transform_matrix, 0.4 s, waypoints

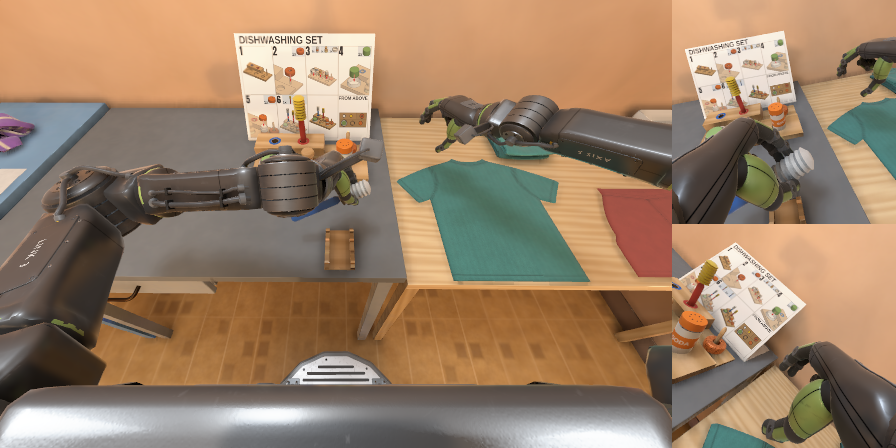R 639 -245 1001, 40 17 -90, 83 35 43, 67, tips 15 6 124, 24 88 126, 6 87 125, -10 40 66, -21 39 60. L 437 -33 1007, 15 -46 -87, -98 -15 -9, 25, tips 15 -26 124, 24 -66 126, 7 -66 125, -10 -43 56, -22 -42 51. Base. Head 0 54. Camera 96 -2 1373, 58 0 -82, 0 -100 0
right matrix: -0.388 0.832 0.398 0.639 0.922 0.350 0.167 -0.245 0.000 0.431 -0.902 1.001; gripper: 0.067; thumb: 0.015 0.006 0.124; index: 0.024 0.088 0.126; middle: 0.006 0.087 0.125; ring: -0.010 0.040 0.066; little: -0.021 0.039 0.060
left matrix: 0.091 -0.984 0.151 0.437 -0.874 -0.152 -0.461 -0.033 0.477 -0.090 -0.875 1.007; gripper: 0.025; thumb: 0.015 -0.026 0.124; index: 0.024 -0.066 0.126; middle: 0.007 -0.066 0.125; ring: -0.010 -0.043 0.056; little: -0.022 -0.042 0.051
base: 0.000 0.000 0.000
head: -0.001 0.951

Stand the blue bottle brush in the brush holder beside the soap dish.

right middle: 0.006 0.089 0.125; ring: -0.010 0.040 0.065; little: -0.021 0.040 0.059
left matrix: 0.104 -0.946 0.306 0.518 -0.570 -0.309 -0.762 0.041 0.815 -0.095 -0.571 1.059; gripper: 0.011; thumb: 0.019 -0.052 0.116; index: 0.022 -0.052 0.121; middle: 0.006 -0.054 0.120; ring: -0.011 -0.043 0.055
head: 0.001 0.950
